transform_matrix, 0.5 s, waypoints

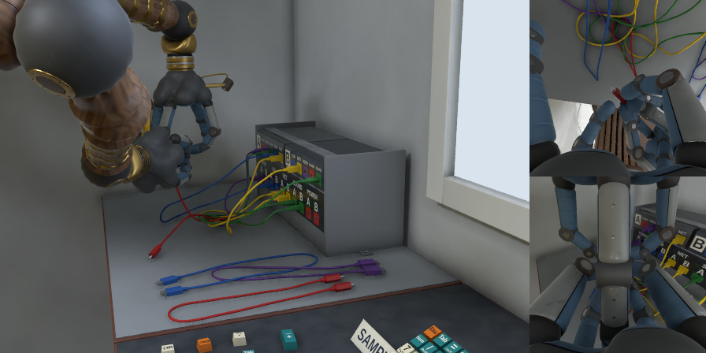R 615 121 975, 54 82 -17, 52 -49 -70, 2, tips 0 -12 179, 10 0 179, 0 10 178, -11 0 179. L 633 151 979, 0 0 -100, 83 -55 0, 19, tips 0 20 163, 129 0 170, 0 -19 162, -129 0 170. Base. Camera 460 -1056 1209, 27 93 -23, 96 -29 -3
right matrix: 0.659 0.523 0.540 0.615 -0.287 -0.489 0.824 0.121 0.695 -0.698 -0.172 0.975; gripper: 0.002; thumb: 0.000 -0.012 0.179; index: 0.010 0.000 0.179; middle: 0.000 0.010 0.178; ring: -0.011 0.000 0.179
left matrix: 0.554 0.833 0.002 0.633 0.833 -0.554 -0.004 0.151 -0.002 0.003 -1.000 0.979; gripper: 0.019; thumb: 0.000 0.020 0.163; index: 0.129 0.000 0.170; middle: 0.000 -0.019 0.162; ring: -0.129 0.000 0.170
base: 0.000 0.000 0.000

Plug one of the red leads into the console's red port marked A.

right matrix: 0.659 0.523 0.540 0.616 -0.287 -0.490 0.823 0.121 0.695 -0.698 -0.173 0.974; gripper: 0.000; thumb: 0.000 -0.006 0.175; index: -0.001 0.000 0.173; middle: 0.000 0.000 0.173; ring: -0.001 0.000 0.173
left matrix: 0.554 0.833 0.001 0.647 0.833 -0.553 -0.005 0.182 -0.004 0.003 -1.000 1.049; gripper: 0.021; index: 0.145 0.000 0.158; middle: 0.000 -0.020 0.163; ring: -0.145 0.000 0.157
